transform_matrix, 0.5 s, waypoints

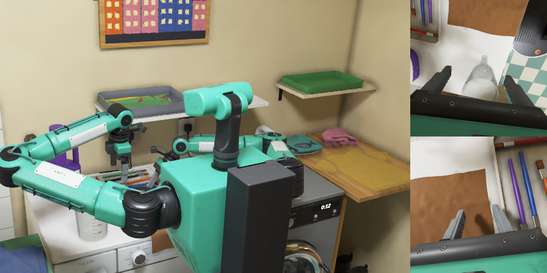R 593 -16 47, 2 55 -83, 100 0 3, 52. L 467 171 225, 10 0 -100, -100 1 -10, 101. Base. Camera -1005 691 991, 80 -47 -38, -49 -87 5
right matrix: -0.017 1.000 0.025 0.593 0.835 0.001 0.550 -0.016 0.550 0.030 -0.835 0.047; gripper: 0.052
left matrix: -0.012 -0.995 0.096 0.467 -1.000 0.012 -0.001 0.171 0.000 -0.096 -0.995 0.225; gripper: 0.101
base: 0.000 0.000 0.000

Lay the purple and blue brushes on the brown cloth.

right matrix: 0.003 1.000 0.030 0.700 0.835 -0.019 0.550 0.003 0.550 0.024 -0.835 0.037
base: 0.000 0.000 0.001
